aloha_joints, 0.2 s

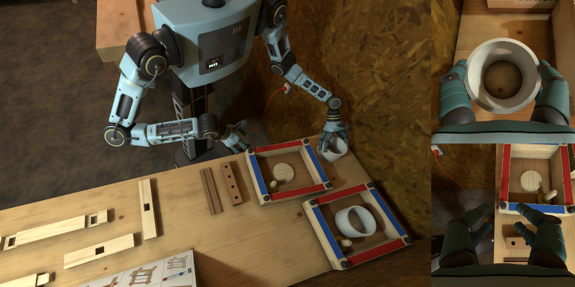R joints 0 43 -44 136 40 -60 77, 309 -20 201, 22 62 -75, 94 -33 -1, 40, tips 18 -28 131, 19 28 131, -19 29 131, -19 -28 131. L joints 6 27 9 67 61 -48 35, 541 416 64, 65 -23 -72, -34 -94 0, 110, tips 19 62 131, 19 -64 132, -19 -61 131, -19 60 132. Torso joints 837. Base. Camera 572 -379 906, -39 32 -86, 58 81 4
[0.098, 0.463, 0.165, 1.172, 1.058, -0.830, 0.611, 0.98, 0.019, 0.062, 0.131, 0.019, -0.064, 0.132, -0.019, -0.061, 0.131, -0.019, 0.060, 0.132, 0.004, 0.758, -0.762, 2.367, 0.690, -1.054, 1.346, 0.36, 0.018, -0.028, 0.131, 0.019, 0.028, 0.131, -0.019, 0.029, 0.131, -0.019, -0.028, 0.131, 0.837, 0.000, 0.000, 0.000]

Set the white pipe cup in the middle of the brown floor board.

[0.068, 0.481, 0.176, 1.263, 1.034, -0.869, 0.685, 0.85, 0.019, 0.043, 0.135, 0.019, -0.033, 0.136, -0.019, -0.029, 0.134, -0.019, 0.029, 0.135, 0.002, 0.760, -0.762, 2.369, 0.689, -1.053, 1.346, 0.36, 0.018, -0.028, 0.131, 0.019, 0.029, 0.131, -0.019, 0.028, 0.131, -0.019, -0.028, 0.131, 0.837, 0.000, 0.000, 0.000]
